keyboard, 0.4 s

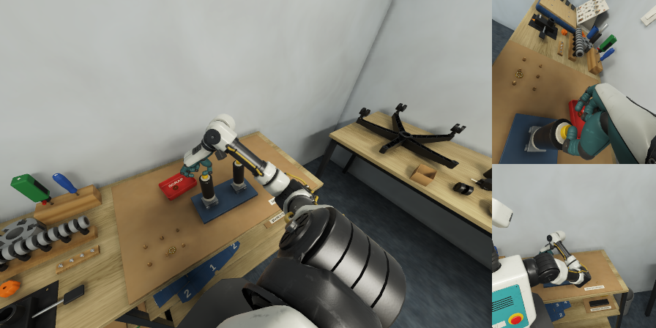R -162 496 441, 0 100 1, -98 1 -22, 17, tips 16 25 105, 17 69 108, 6 44 74, -10 41 66, -22 40 59. Base. Head -51 42. Camera 701, 2 69 72, 100 -3 0

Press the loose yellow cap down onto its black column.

> d1 f11 s1
